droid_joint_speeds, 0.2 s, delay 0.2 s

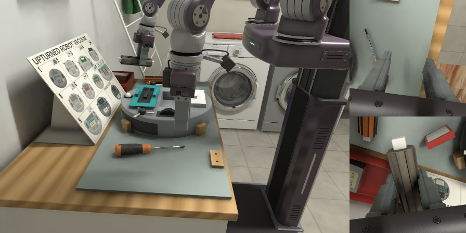R joints -4 47 20 77 1 25 -25, 570 -151 149, 20 2 -98, -47 88 -8, 34. L joints 37 28 33 88 1 31 -44, 381 432 172, 1 0 -100, 10 99 0, 52. Torso joints 801. Base. Camera 389 937 436, 2 -89 -46, -100 -4 3

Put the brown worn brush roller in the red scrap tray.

[0.03, 0.59, 0.13, -0.94, -1.02, -0.44, 1.98, 0.74, 0.00, -0.01, 0.00, 0.01, 0.00, 0.00, 0.00, 0.45, 0.000, 0.000, 0.000, 0.00]
